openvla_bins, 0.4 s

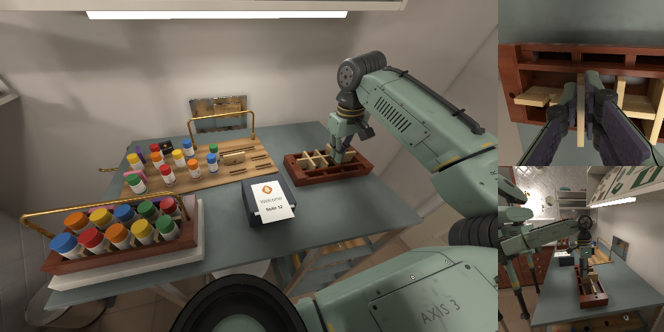R 291 -37 537, 19 69 70, -96 28 -1, 7. Base. Head -8 43. Camera 420, 0 -73 -68

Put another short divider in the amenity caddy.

131 129 130 124 114 143 1 128 128 128 128 128
